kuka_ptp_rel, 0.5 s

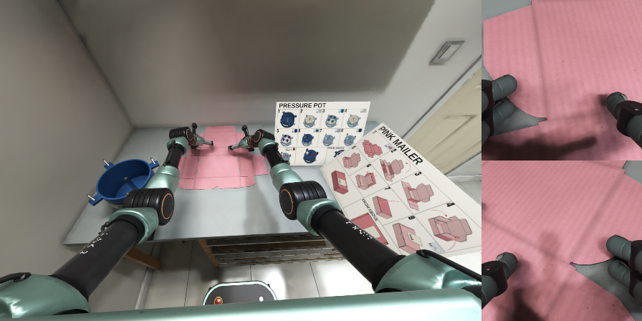R joints 50 -11 36 24 -45 54, 781 -18 827, 60 46 -65, 55 -83 -9, 74, tips 0 -46 146, 12 44 147, -12 46 147. L joints 50 -3 42 11 -51 77, 799 166 827, 64 -19 -75, -21 -98 7, 74, tips 0 45 145, 12 -44 146, -12 -48 147. Torso joints 661. Base. Head -3 48. Camera 131 -4 1421, 67 -3 -74, -5 -100 0

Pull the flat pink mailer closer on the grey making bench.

R: PTP_REL {A1 -4.98, A2 -1.16, A3 9.67, A4 -2.85, A5 -5.97, A6 0.74}
R: GRIP(72.9)
R: SET_middle({middle_x 0.0, middle_y -1.4, middle_z 0.1})
L: PTP_REL {A1 -4.18, A2 -1.44, A3 7.94, A4 -1.40, A5 -3.66, A6 0.42}
L: GRIP(72.6)
L: SET_middle({middle_x 0.0, middle_y 3.0, middle_z -0.6})
